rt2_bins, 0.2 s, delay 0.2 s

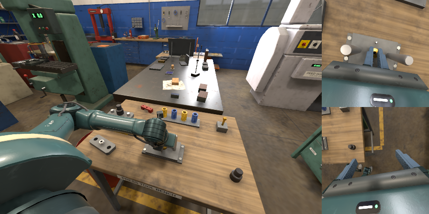R 415 -280 244, 40 17 -90, 38 -92 0, 110. L 415 209 48, 49 10 -87, 22 -98 1, 13. Base. Camera 102 43 492, 71 41 -57, 50 -86 0

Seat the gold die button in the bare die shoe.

0 128 128 128 128 128 128 0 129 128 143 129 125 128 226 128 128 128
